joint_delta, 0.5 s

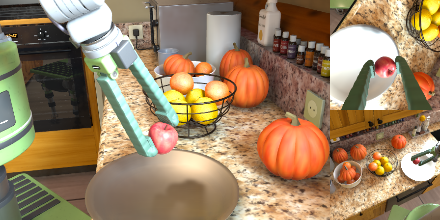R joints -6 37 120 61 31 -51, 558 196 125, 6 46 -89, -4 89 46, 59. Torso joints 110. Camera 984 -254 434, -61 69 -39, 76 65 -4

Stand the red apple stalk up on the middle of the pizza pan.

R550591478647487263493
